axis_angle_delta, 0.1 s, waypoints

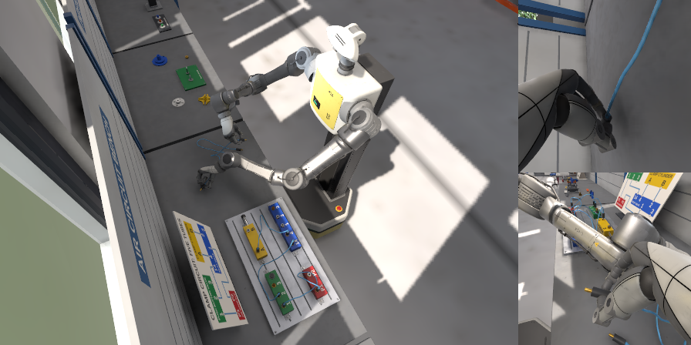R 510 -133 159, -46 30 -84, 54 84 1, 2, tips 18 38 122, 19 63 124, 7 49 68, -11 47 60. L 780 -27 31, 53 41 -74, -62 79 -1, 0, tips 18 -40 122, 19 -65 123, 7 -47 72, -11 -45 63. Base. Camera 853 822 1406, -23 -49 -84, -91 42 0

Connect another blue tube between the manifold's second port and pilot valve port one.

right position: -0.1 -0.1 0.0; rotation: -0.08 -0.06 -1.00 0.9; gripper: 0.0; thumb: -0.1 1.3 -0.5; index: 0.2 -1.2 -0.6; middle: 0.0 -0.1 0.0; ring: 0.0 0.0 0.0
left position: -0.5 2.6 3.5; rotation: -0.41 0.41 0.81 12.1; gripper: 0.0; thumb: 0.2 -1.8 -0.8; index: 0.3 1.6 -0.8; middle: 0.0 0.0 -0.3; ring: 0.0 0.0 -0.1
base: 0.0 0.0 0.0
